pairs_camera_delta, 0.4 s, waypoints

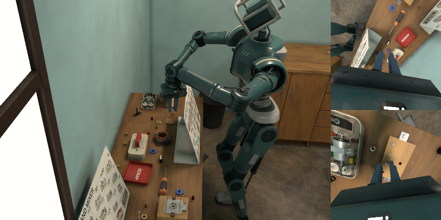R 21 -74 2288, -7 74 67, 90 -24 36, 20. L 33 -6 1609, -2 82 57, -97 13 -22, 16. Base. Camera 1275, 2 -82 -56

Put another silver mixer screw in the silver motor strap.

R: position x=-1 y=+12 z=+8 rotation rx=+0.0 ry=-0.4 rz=-0.3 | L: position x=+0 y=+0 z=+0 | base forward=+0 left=+0 turn_left=+0.0
